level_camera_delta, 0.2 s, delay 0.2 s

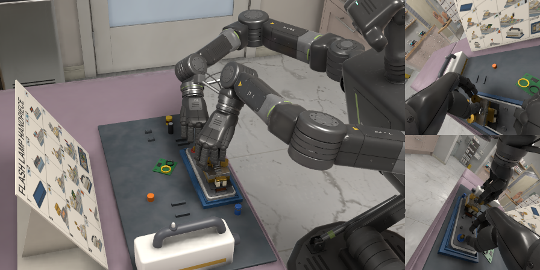R 24 896 1145, 3 97 -26, 12 -26 -96, 3, tips 15 34 124, 16 61 125, 6 44 74, -10 40 66, -21 39 60. L 42 848 1026, 1 100 0, 52 -1 85, 19, tips 15 -29 125, 24 -64 125, 6 -62 126, -10 -41 66, -21 -39 59. Camera 950, 2 60 80, 100 -3 0

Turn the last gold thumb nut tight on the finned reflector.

R500509501500500500516t498485502i500500500m500500500r500500500l500500500 L499500500501508500496t500501499i500505500m500503499r500500500l500499499
